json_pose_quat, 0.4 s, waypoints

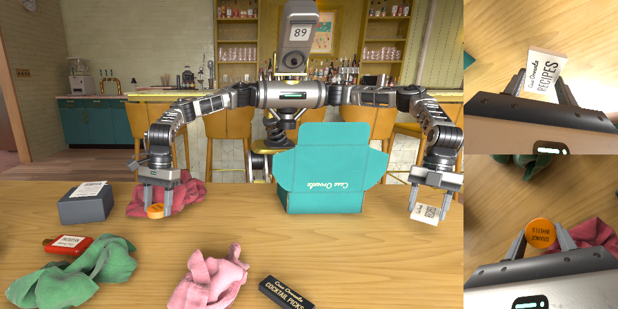R 554 -494 56, 19 -9 -98, -43 -90 0, 56. L 600 254 53, 16 -16 -98, 71 70 0, 58. Base. Camera 1191 -316 402, -96 5 -28, 5 100 0
{"right": {"position": [0.554, -0.494, 0.056], "rotation": [0.021, 0.970, -0.222, 0.101], "gripper": 0.056}, "left": {"position": [0.600, 0.254, 0.053], "rotation": [0.104, 0.384, 0.916, -0.042], "gripper": 0.058}, "base": [0.000, 0.000, 0.000]}

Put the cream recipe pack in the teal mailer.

{"right": {"position": [0.540, -0.458, 0.126], "rotation": [0.022, 0.970, -0.220, 0.104], "gripper": 0.052}, "left": {"position": [0.553, 0.260, 0.117], "rotation": [0.106, 0.339, 0.934, -0.034], "gripper": 0.054}}
